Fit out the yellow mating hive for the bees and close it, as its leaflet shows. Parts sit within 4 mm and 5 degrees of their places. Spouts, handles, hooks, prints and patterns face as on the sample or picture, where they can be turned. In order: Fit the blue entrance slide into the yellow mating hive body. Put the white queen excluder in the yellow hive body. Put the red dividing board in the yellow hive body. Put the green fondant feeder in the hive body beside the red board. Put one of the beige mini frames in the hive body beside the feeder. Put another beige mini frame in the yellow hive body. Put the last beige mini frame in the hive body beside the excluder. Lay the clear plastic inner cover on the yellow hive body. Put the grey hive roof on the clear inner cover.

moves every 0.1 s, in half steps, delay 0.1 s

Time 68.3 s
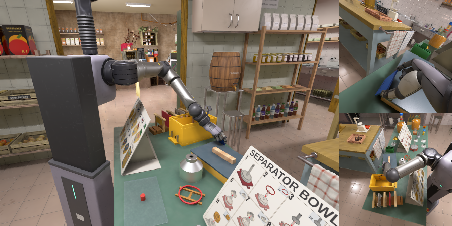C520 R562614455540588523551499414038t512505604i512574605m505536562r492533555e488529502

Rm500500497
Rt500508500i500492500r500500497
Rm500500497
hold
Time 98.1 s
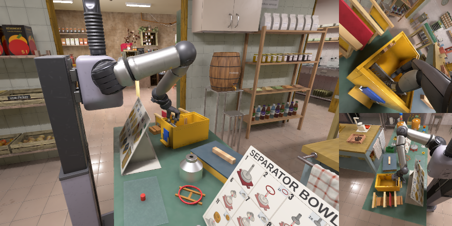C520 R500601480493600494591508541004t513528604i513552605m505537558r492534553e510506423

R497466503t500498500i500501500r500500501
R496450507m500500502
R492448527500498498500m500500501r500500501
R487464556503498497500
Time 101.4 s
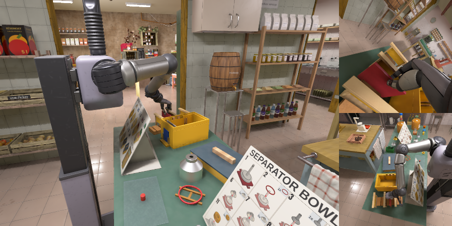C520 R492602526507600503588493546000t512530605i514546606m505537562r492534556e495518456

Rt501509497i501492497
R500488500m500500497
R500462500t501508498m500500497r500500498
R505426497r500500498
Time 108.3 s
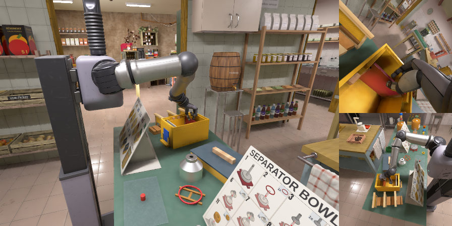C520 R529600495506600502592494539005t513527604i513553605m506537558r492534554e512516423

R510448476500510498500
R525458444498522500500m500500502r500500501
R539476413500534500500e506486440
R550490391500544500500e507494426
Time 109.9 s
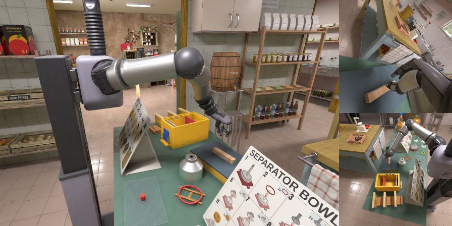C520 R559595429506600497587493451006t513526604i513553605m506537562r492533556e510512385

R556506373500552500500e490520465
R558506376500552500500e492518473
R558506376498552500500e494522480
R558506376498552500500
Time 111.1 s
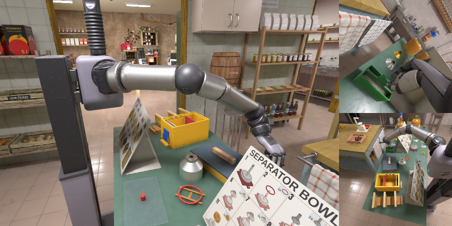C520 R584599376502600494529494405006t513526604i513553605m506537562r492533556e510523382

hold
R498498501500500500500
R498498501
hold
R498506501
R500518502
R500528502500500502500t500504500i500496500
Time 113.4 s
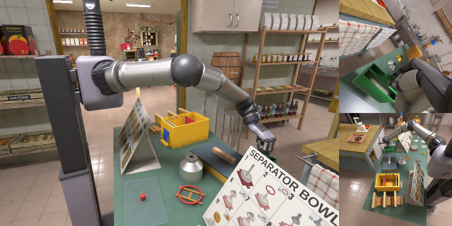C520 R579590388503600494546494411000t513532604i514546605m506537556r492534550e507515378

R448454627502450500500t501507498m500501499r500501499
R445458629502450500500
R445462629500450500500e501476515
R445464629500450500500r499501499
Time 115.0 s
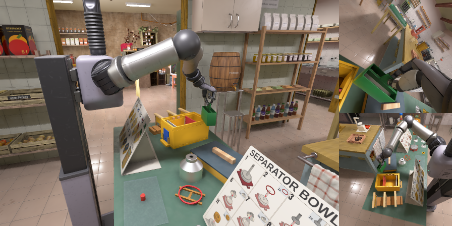C520 R547568471506600500600494503000t513532604i514546605m506538554r491536548e509499399

R446496625502450500500
R450498618502454500500e500508570
R460510593500462500500
R473518564500474500500
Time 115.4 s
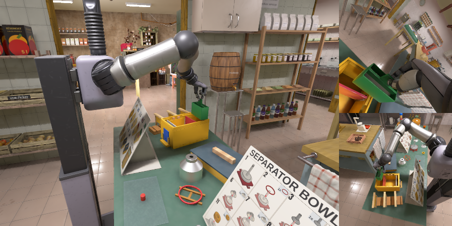C520 R539568491506600502595494530000t513532604i514546605m506538554r491536548e509499411

R484518535
hold
hold
hold
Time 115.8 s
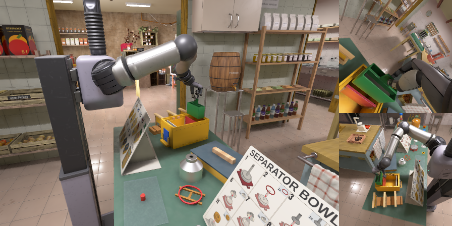C520 R536571499506600502591494540000t513532604i514546605m506538554r491536548e509501417

hold
hold
R498504500502500500500
R498508500504502499500
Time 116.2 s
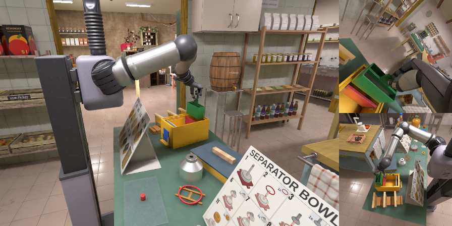C520 R536571499506600502591494541000t513532604i514546605m506538554r491536548e510502417

R499512498
R498512500504504499500t502507498
R498512500
R500512502
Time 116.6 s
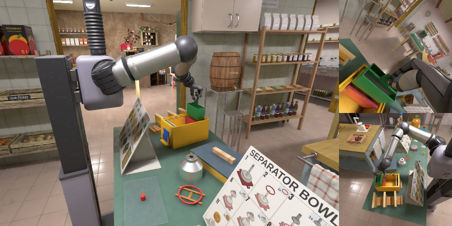C520 R536573499506600504592493540000t513532604i514546605m506538554r491536548e510503417

R500512502
R501512502500500500500
R500512502
R500512502
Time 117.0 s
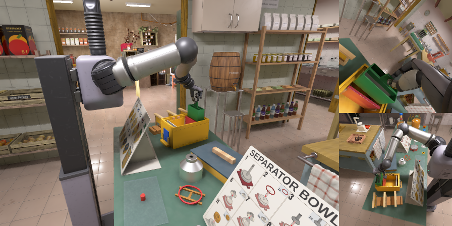C520 R536575499506600505592493539000t513532604i514546605m506538554r491536548e510504418

R500512502
R500512502
R501512502
R501512502
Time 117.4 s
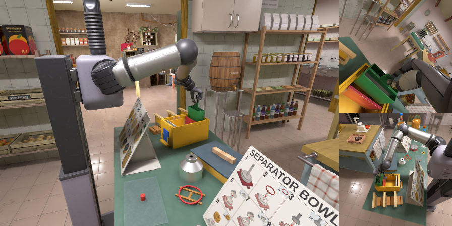C520 R536578499506600505592493539000t513532604i514546605m506538554r491536548e511505418

R500508500
R498504500
hold
hold
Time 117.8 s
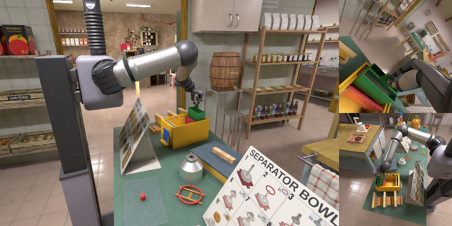C520 R537580499506600505592493539000t513532604i514546605m506538554r491536548e511506419

hold
R498522501500498500500
R496548501500496498500e506532508
R496578499499494498500e509550512
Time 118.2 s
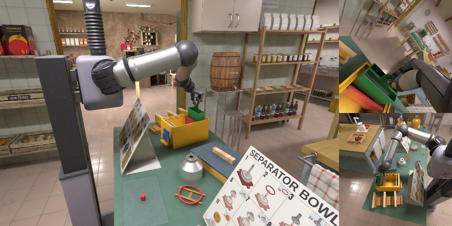C520 R537580499506600505592493539000t513532604i514546605m506538554r491536548e511506419

R496594499499494496500
R496594499499494496500
R496582499t501505498i501495498
R494556501500496498500t500502499i500498499
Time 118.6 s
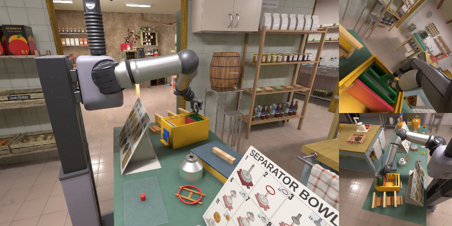C520 R537594499507600504590492542000t513532604i514546605m506538554r491536548e512515421

R496532499t500499500i500501500
R496512499t500498500i500502500
R494502499t500497500i500503500
Rt500497500i499503500
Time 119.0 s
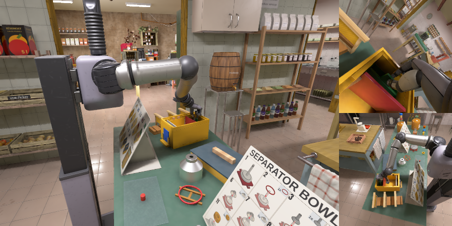C520 R537602499508600505590491543000t513530604i514548605m506538554r491536548e512519423

hold
R496498499
Ri500501500
hold
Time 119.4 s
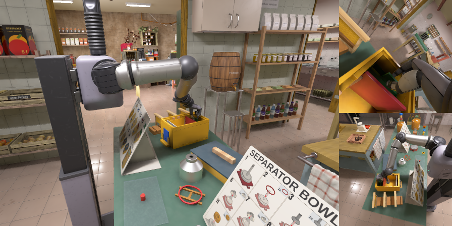C520 R536602499508600505590491543005t513527604i513551606m506538554r491536548e512519423

hold
R498488500i500499499
R498474500t500496500i500504499m500500502r500499501
R497454503t500492500i500509499r500499504
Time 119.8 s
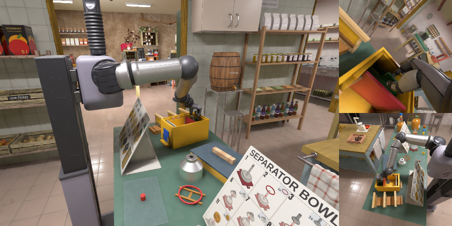C520 R536601499508600505590491543005t513527604i513552605m506538554r491535548e512519423

R495442513i500509499m500498504r500499505
R488450542498498501500i500504500m500500505r501499505
R478468575498496501500m500500505
R472486604497494503500i500499501m499500504r500500502e476518585
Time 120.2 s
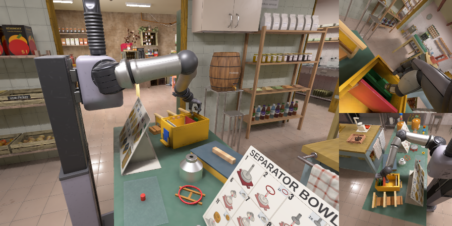C520 R535593502507600505590491544016t513520604i513560605m506537559r492534554e512514423

R466498621497492503500
R464510627497492503500r500500501
R462520629497492503500
R462526629499492504500
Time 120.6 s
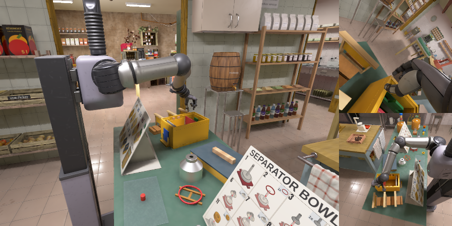C520 R531594521505600503588494547016t513520604i513560605m505537562r492534555e507518438

R464530627499492504500
R468528610500494502500
R474522586
R483512554500498500500
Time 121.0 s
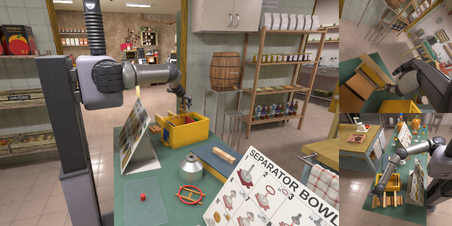C520 R525599540503600501586497551016t513519604i513560605m505537562r492534555e495528455

hold
hold
hold
hold
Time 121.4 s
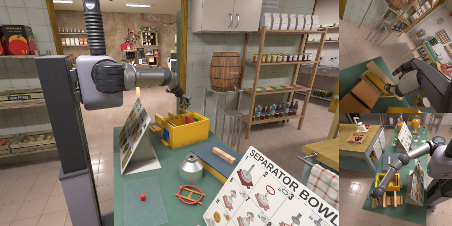C520 R524600545503600501586497551016t513519604i513560605m505537562r492534555e488533462

hold
R500508500
R500518500502500499500t500503500i500496500
R500526500t500504500i500495500
R500526498i500495500
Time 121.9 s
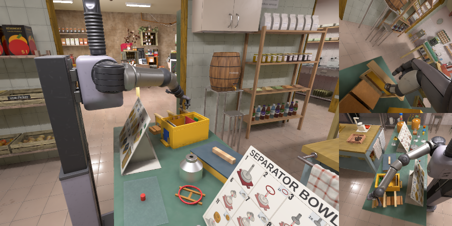C520 R524601546503600502586497551014t513521604i513558605m505537562r492534555e488534462

Rt500504500i500495500
R498510500i500495500
Rt499503500i500495500
Rt499500500i500498499
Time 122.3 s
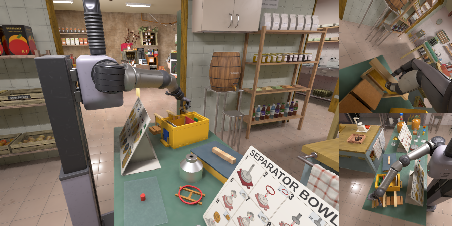C520 R524604545503600502586496551008t513524604i513553606m505537562r492534555e487536462

Rt500505499i500494498m500500499r500500499
Rt501510497i501491497m501500497r500500497
Rt501511497i501490497
Rt501512497i502490497m500500497
R500500498t501511497i502489497m500500497r500500498
Rr500500498
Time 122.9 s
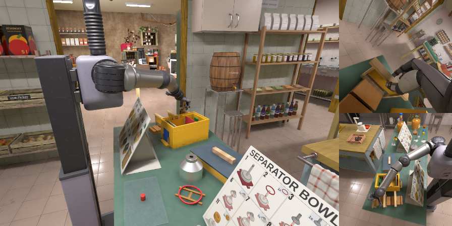C520 R524605545503600502586496551006t513525604i513551605m506537559r492534552e486537462

Rm500500497r500500498
hold
Rm500500498r500500498
Rm500500498
hold
R498486500m500501498r500501499
R498460500e517474490
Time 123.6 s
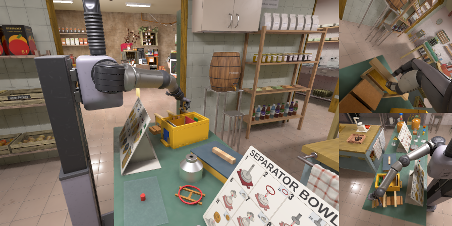C520 R524605545503600502586496551006t513525604i513551606m506537554r492534549e487536462

R498424491e538450476
R498392475r500501499
R498370456
R497360444
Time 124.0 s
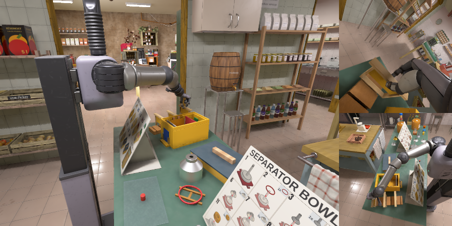C520 R524596544503600502586496551007t513525604i513551606m506538553r492535548e491530459

R495370433498502500500
R495392425e543412422
R493424406498504500500e544428410
R494454384e546440392
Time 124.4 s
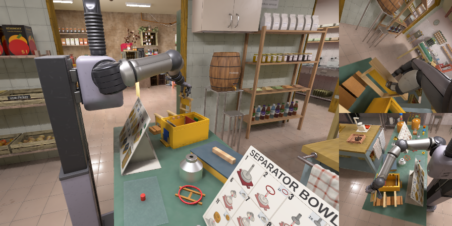C520 R524575535504600502586496551007t513525604i513551606m506538553r492536547e500512448

R495476361500504500500e545450379
R494488349500504502500
R492492348500506502500
R491494354
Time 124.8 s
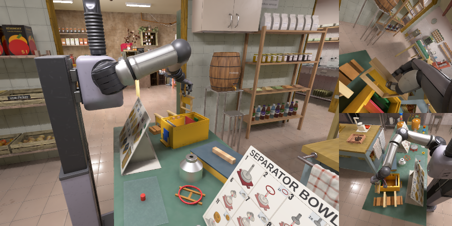C520 R524569515504600502587495549007t513525604i513551606m506538553r492536547e507503429

R491510381498504501500e512486396
R494542419e513512435
R496580454e516538477
R498616481e519560508
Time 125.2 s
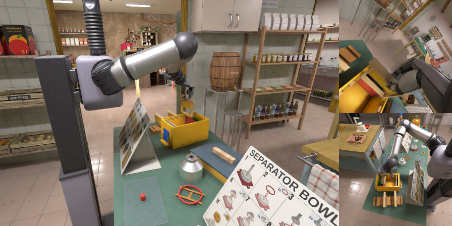C520 R523570494504600502588495547007t513525604i513551606m506538553r492536547e510500412

R497624493e517568524
R496614499e514564526
R496582499e510552521
R496548499e506532512
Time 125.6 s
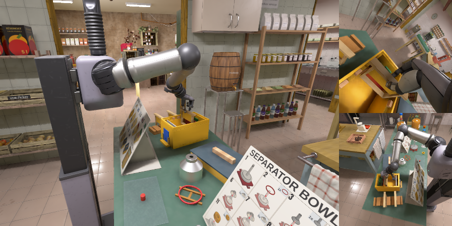C520 R523589492503600501588496547007t513525604i513551606m506538553r492536547e512510414

R498520500e501512506
Re500502502
hold
hold
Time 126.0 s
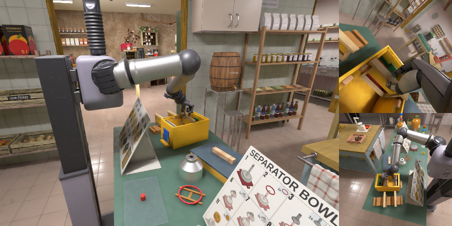C520 R523595492504600501588496547007t513525604i513551606m506538553r492536547e513514416

hold
hold
R498498501
R498496501
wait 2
R498498501
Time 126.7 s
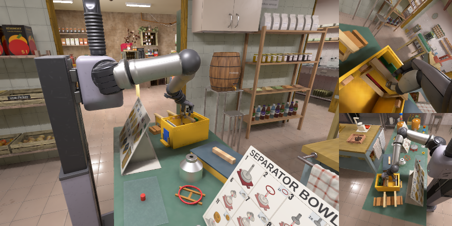C520 R522595492503600501588496547007t513525604i513551606m506538553r492536547e513513416

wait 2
R498500501
R498502501500504498500
R498506501
R498510501
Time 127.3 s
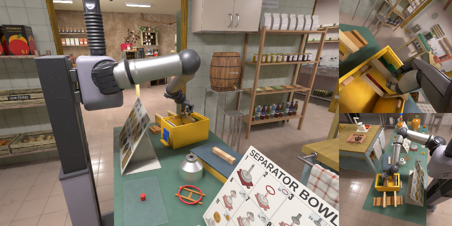C520 R522595492504600502589496546007t513525604i513551606m506538553r492536547e513513416

R498512501500502498500
R498514501
R498514500
R498514500
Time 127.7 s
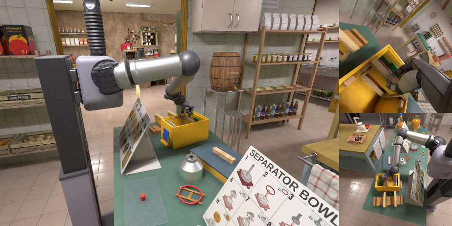C520 R522597492505600502589495545007t513525604i513551606m506538553r492536547e513515417

R498514501
R498514501t502511497r500501499
R498514501
R498512500
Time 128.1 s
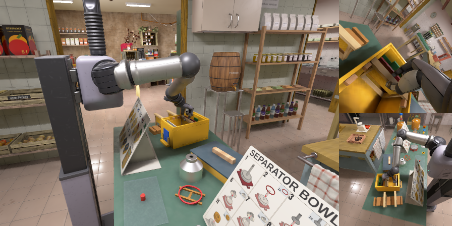C520 R522599492505600502589495545007t513525604i513551606m506538553r492536547e513516418

R498508500
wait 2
Rt501507498i501494498
Rt500501500i500499500
Rt500499500i500501500
R500498502t500497500i500502500
R500490502t500497500i500502500
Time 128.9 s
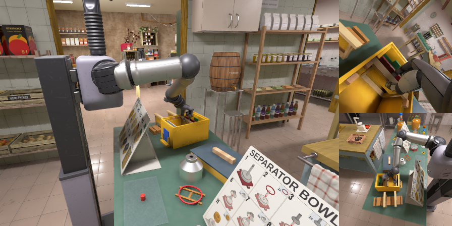C520 R522601492505600502589495545008t513525604i513553606m506538553r492536546e513517418

R498478501t501500500i500499500
R494460509t500496500i500506500m500499502r500499502
R487448522500498500500t499497500m500499506r500499504
R472456557i499505499m500498506r500499504
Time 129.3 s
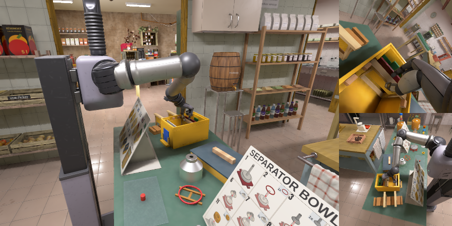C520 R522598492505600502589495545011t514522604i513555606m506538553r492536547e513516418

R454474592500494502500m500499506r500499505e482500578
R439496619500494502500m500500504r500499504e474520605
R433512630500494502500r500499504e465536615
R430524634500494502500e454544619
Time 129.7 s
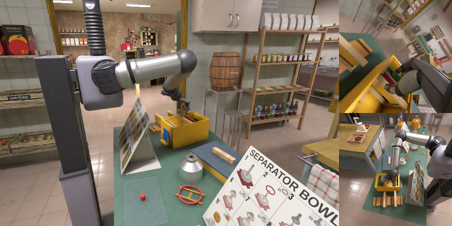C520 R517593504504600502588496547016t513520604i513559605m506536561r492535553e511514427

R430532632500492502500m500500501e444552616
R438532615
R450526593
R468516558502496500500
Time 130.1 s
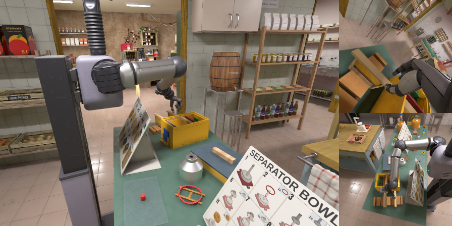C520 R506598525503600501586497550016t513519604i513560605m506536562r492534555e503522446

R483508531
hold
hold
hold
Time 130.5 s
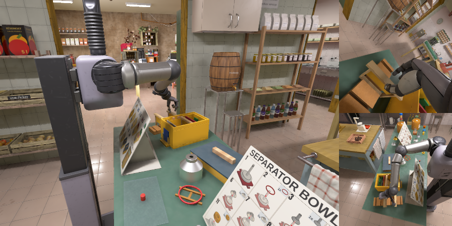C520 R502600532502600501586497552016t513519604i513560605m506536562r492534555e498525452

hold
R500506498500502498500
R500516498t500504500i500497500
R500524498t500505500
R500526500500500498500i500496500
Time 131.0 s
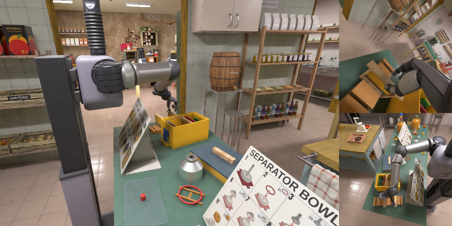C520 R502601532503600502586497551015t513520604i513559605m506536562r492534555e498525453

R500518500t500504500i500496500
Rt500504500i500496500
Rt500504500i500496500
R498500500t500499500i500499500
